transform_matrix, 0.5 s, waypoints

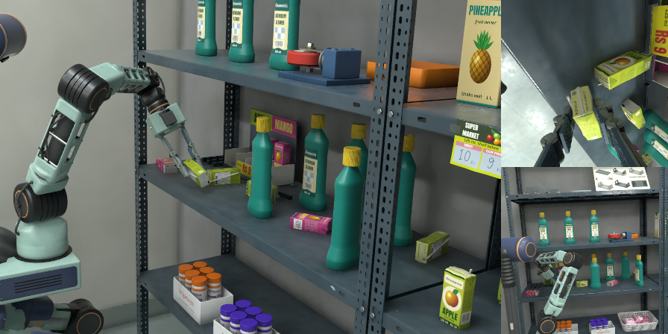R 442 -57 65, 31 -47 -83, 93 -5 37, 32. Base. Camera -351 -1632 532, 52 82 -25, 85 -53 3
matrix: 0.214 0.928 0.306 0.442 0.881 -0.048 -0.471 -0.057 -0.422 0.370 -0.828 0.065; gripper: 0.032
base: 0.000 0.000 0.000

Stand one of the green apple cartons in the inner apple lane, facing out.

matrix: 0.570 0.684 0.455 0.457 0.821 -0.495 -0.285 0.003 0.030 0.536 -0.844 0.086; gripper: 0.030
